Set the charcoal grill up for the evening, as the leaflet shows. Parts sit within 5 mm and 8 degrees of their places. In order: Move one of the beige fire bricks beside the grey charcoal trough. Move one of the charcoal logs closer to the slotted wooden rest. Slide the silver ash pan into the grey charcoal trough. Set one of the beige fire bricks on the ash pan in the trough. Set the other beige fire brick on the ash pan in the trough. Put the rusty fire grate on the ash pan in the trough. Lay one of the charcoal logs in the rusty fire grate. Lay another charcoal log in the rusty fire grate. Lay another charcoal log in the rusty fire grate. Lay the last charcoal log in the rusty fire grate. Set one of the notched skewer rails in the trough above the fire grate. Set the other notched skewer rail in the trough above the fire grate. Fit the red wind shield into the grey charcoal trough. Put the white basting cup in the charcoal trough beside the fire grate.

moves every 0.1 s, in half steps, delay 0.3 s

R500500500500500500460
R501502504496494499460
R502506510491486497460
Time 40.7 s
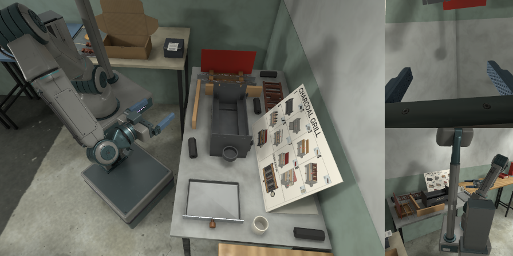C550 R474637388560507579420504560110e399568385

R505512515485474497460
R506518521479462494500
R507522527474454492500
R507524527472450493500
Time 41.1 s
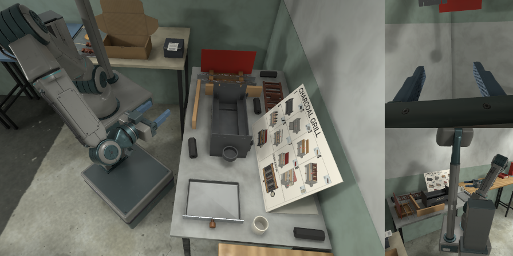C550 R474638390555510583417508555070e400568385

R505526528470448493500
R506526525470448491500
R506526523470450491500
R506524521470450491500
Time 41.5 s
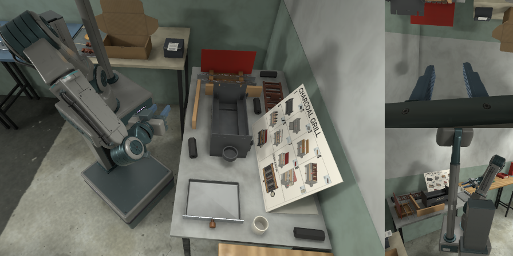C550 R475643395527524593405519523041e406571382

R506524521470450493500
R508524521470450493500
R507524519470450491500
R507524517470448491500
